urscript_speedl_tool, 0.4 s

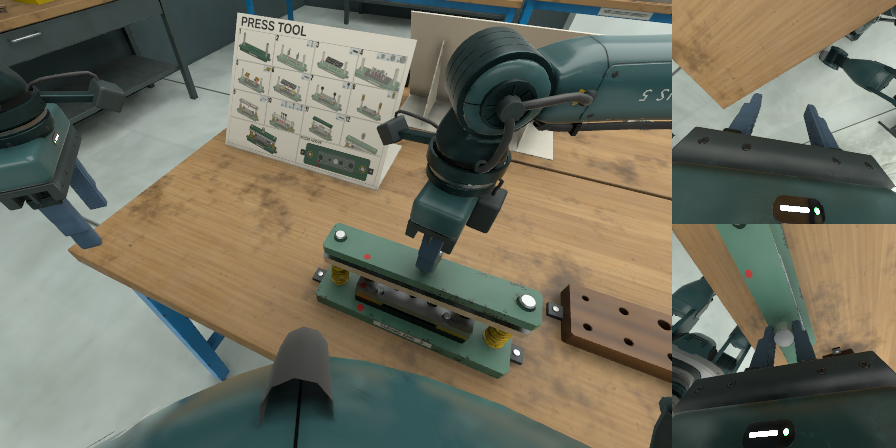R 118 312 234, 0 100 0, 55 0 84, 24. L -302 282 265, 0 100 0, 37 0 -93, 60. Base. Head -5 48. Camera 1324, 0 74 67, 100 0 0

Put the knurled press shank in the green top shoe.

speedl(in_tool([0.000, 0.000, 0.000, 0.01, 0.00, 2.09]), a=5) # right
rq_move(254) # right
speedl(in_tool([0.000, 0.000, 0.000, 0.00, 0.00, 0.00]), a=5) # left
rq_move(116) # left
set_base([0.000, 0.000, 0.000])
set_head([0.00, 0.00])
